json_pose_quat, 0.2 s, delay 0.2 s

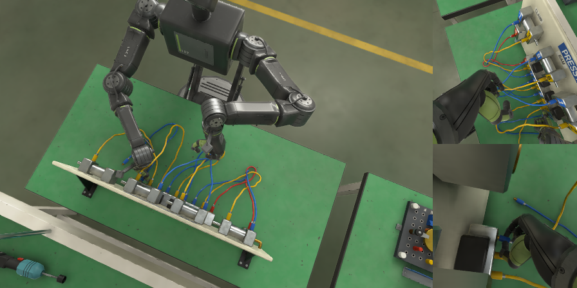R 633 -12 897, 42 42 -81, -22 -82 -53, 1, tips 16 35 105, 18 57 108, 7 46 62, -10 43 56, -22 42 51. L 481 201 1159, 39 -52 -76, 0 -82 57, 15, tips 17 -26 106, 17 -68 108, 6 -44 74, -10 -40 66, -21 -39 59. Base. Camera 640 328 2110, -22 -9 -97, -39 92 0
{"right": {"position": [0.633, -0.012, 0.897], "rotation": [0.254, -0.936, 0.164, -0.180], "gripper": 0.001, "thumb": [0.016, 0.035, 0.105], "index": [0.018, 0.057, 0.108], "middle": [0.007, 0.046, 0.062], "ring": [-0.010, 0.043, 0.056], "little": [-0.022, 0.042, 0.051]}, "left": {"position": [0.481, 0.201, 1.159], "rotation": [0.290, 0.936, 0.060, 0.190], "gripper": 0.015, "thumb": [0.017, -0.026, 0.106], "index": [0.017, -0.068, 0.108], "middle": [0.006, -0.044, 0.074], "ring": [-0.010, -0.040, 0.066], "little": [-0.021, -0.039, 0.059]}, "base": [0.000, 0.000, 0.000]}

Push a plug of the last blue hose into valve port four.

{"right": {"position": [0.650, -0.016, 0.899], "rotation": [0.248, -0.935, 0.179, -0.180], "gripper": 0.000, "thumb": [0.020, 0.057, 0.091], "index": [0.024, 0.035, 0.091], "middle": [0.007, 0.045, 0.062], "ring": [-0.010, 0.044, 0.055]}, "left": {"position": [0.482, 0.201, 1.158], "index": [0.018, -0.068, 0.108], "ring": [-0.010, -0.041, 0.066]}}
